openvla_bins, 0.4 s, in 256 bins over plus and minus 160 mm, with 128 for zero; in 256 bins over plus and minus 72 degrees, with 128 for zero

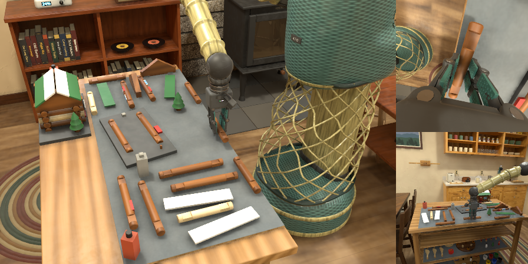R 71 -24 1428, 1 82 58, -96 17 -23, 23. Base. Camera 851, -1 -82 -57

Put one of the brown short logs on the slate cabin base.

47 104 131 128 162 152 29 128 128 128
